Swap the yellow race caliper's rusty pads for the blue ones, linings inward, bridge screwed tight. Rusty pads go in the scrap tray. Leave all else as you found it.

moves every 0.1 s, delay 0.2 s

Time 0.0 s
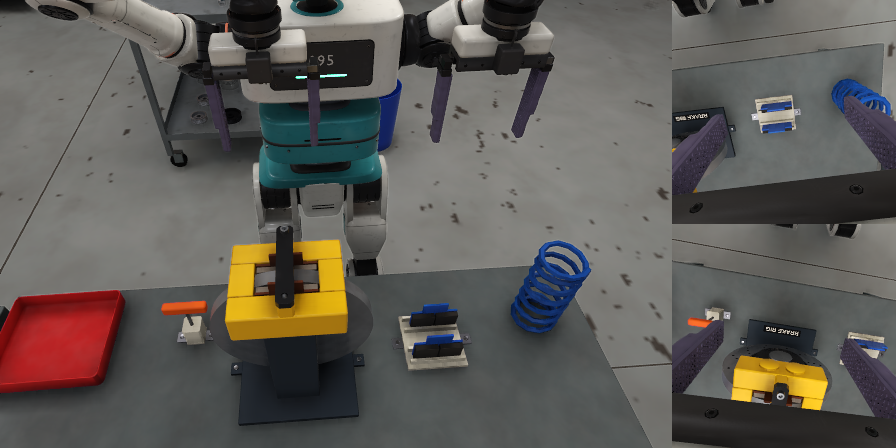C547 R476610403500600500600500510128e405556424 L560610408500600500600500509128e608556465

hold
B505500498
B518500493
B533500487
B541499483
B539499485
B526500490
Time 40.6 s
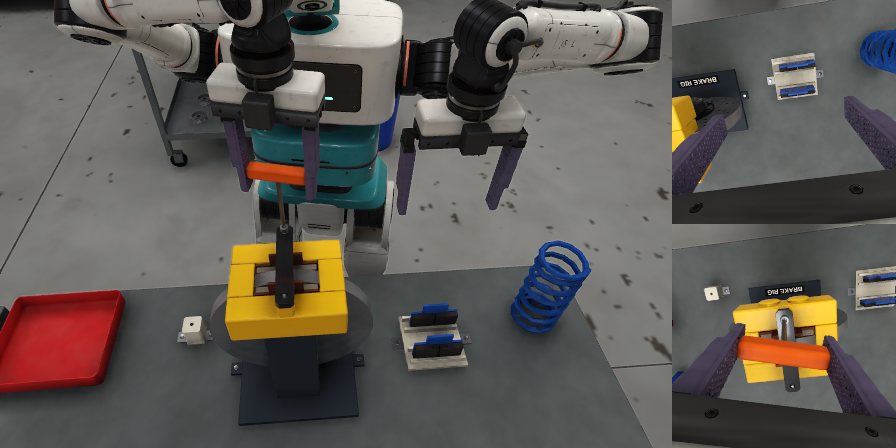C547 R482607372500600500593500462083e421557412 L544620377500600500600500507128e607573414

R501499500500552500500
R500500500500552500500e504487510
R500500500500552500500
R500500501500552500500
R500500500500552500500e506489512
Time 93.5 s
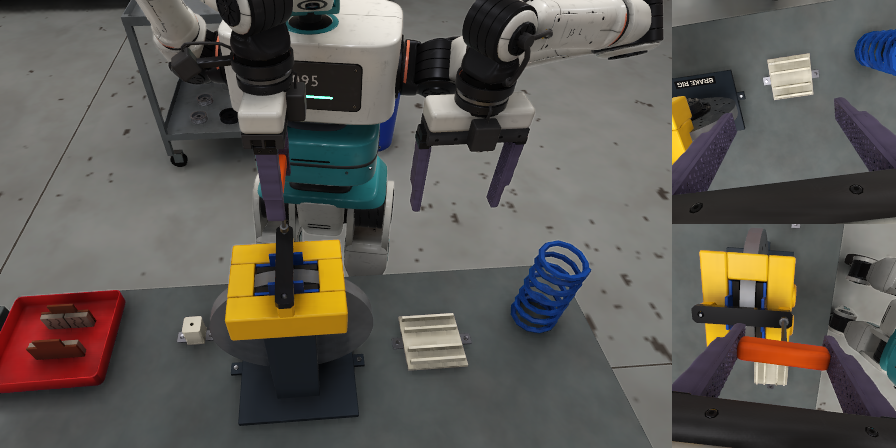C547 R482610372500600500502500600083e429543426 L547619377500600500600500507108e608568418

R500494500500495500500
R500496500500488500500
R500499500500477500500
R500500500500464500500
R500500500500453500500
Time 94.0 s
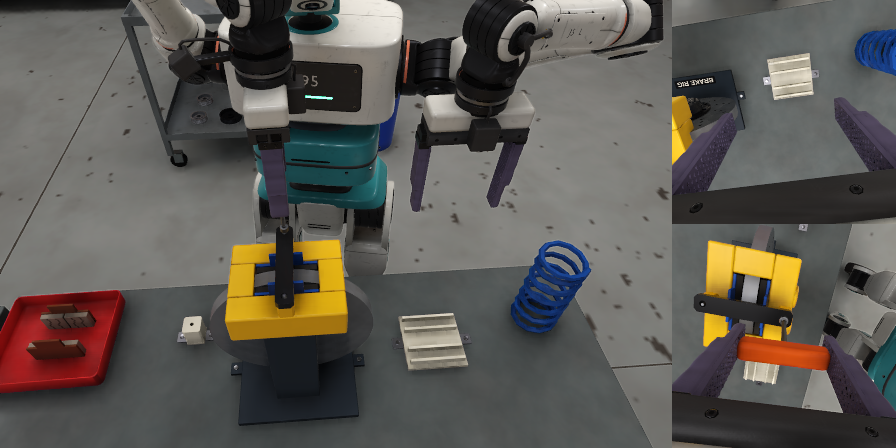C547 R482608372500600500478500598083e428544424 L547619377500600500600500507108e608568418

R500500500500449500500
R500500500500448500500e495507492
R501500500500448500500
R501500500500448500500
R500500500500448500500
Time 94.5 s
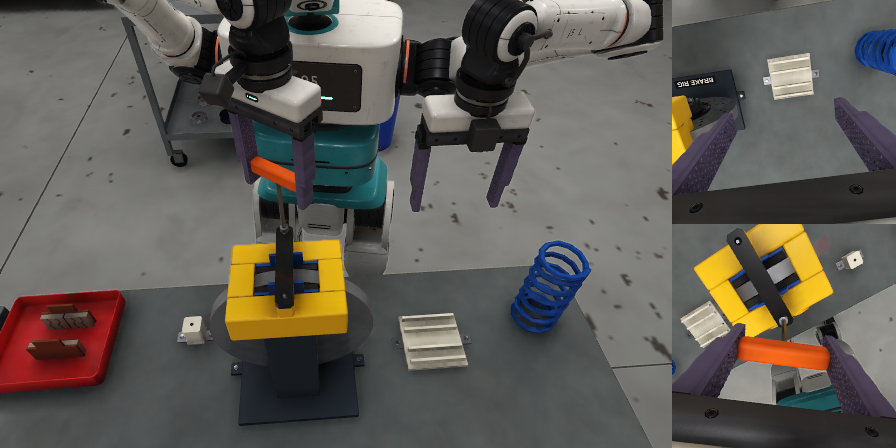C547 R482608372500600500407500538083e424549419 L547619377500600500600500507108e608568418

R499500500500448500500
R500500500500448500500e496508492
R500500500500448500500
R501500500500448500500
R500500500500448500500
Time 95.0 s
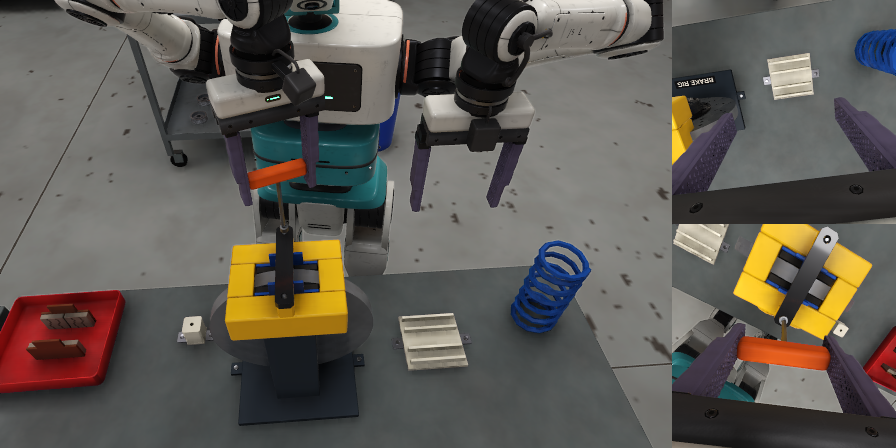C547 R482608372500600500418500442083e421555413 L547619377500600500600500507108e608568418

R500500500500448500500
R500500500500448500500e498509494
R500500500500448500500
R500500500500448500500
R500500500500448500500e500502498
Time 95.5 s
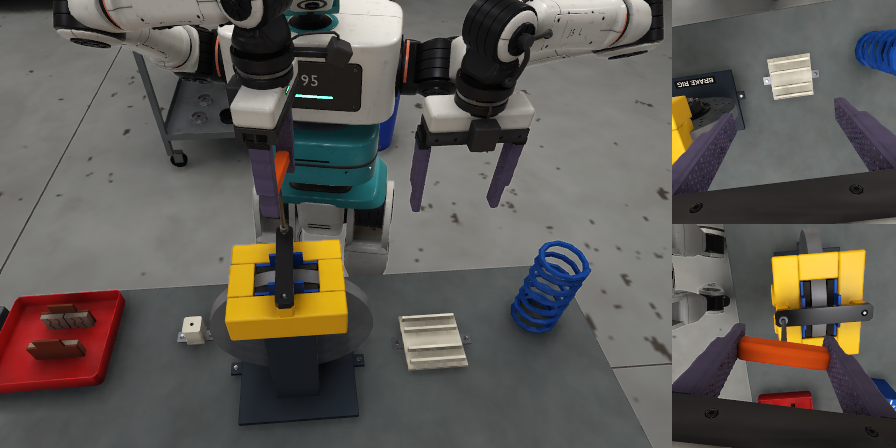C547 R482608372500600500505500400083e420561409 L547619377500600500600500507108e608568418

R500500500500448500500
R500500501500448500500e500500500
R500501500500448501500e500499502
R500499500500448500500e501498502
R500500500500448500500e500500500
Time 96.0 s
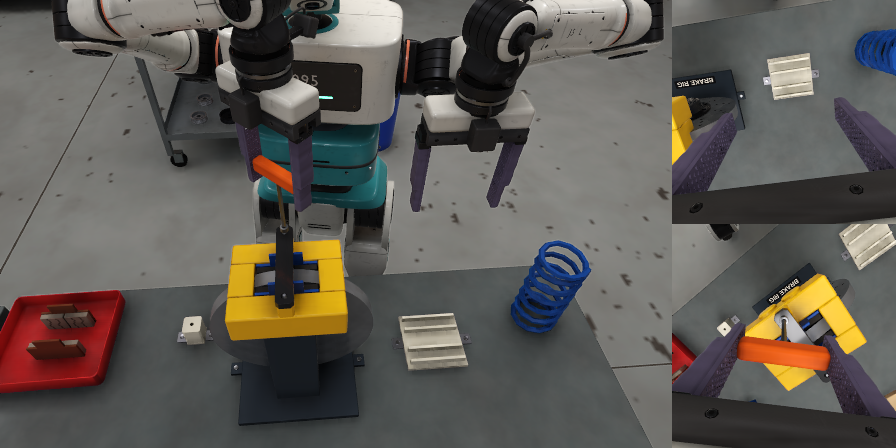C547 R482608372500600500587500451083e420562408 L547619377500600500600500507108e608568418

R500500500500448500500e499502499
R500500500500449500500e500499500
R500500500500459500500
R500500500499471500500
R500502500499484500500
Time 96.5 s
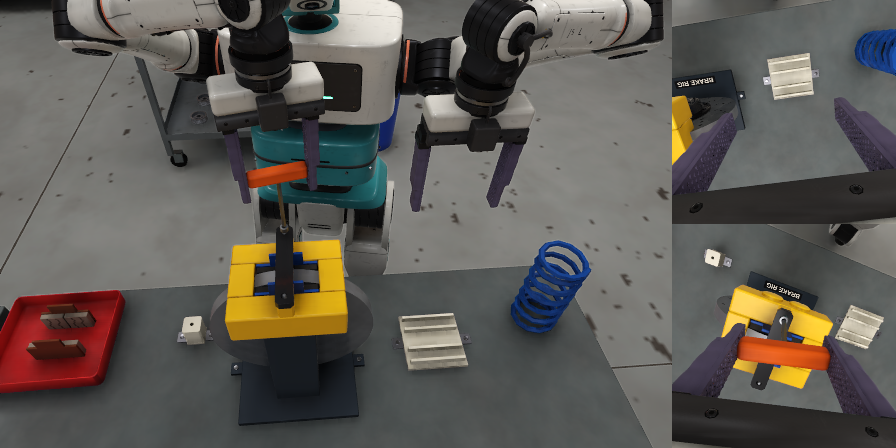C547 R482608372501600500591499541083e420562408 L547619377500600500600500507108e608568418

R500504500
R500505500
R500505500
R500503500500500500500
hold
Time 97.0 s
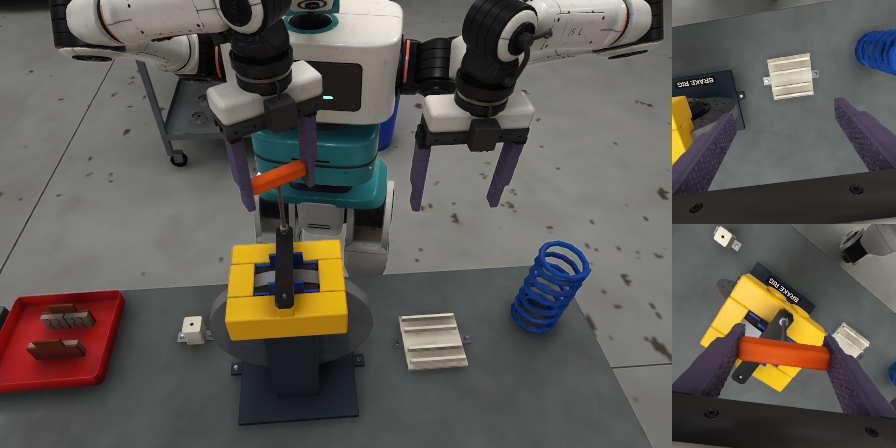C547 R482610372501600500585500553083e419564407 L547619377500600500600500507108e608568418

hold
R500502500501511500500
R500502500501525500500
R500502500500538500500e501491506
R501502500500548500500
R500502500500553500500
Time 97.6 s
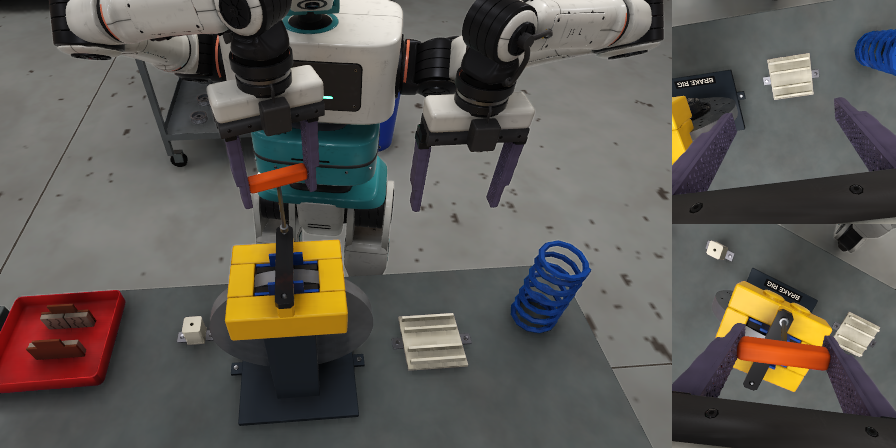C547 R482610372501600500598500522083e419562408 L547619377500600500600500507108e608568418

R500502500500554500500e503488509
R500502499500554500500
R500502499500554500500
R500502499500554500500e505487509
R500502500500554500500 L500500499
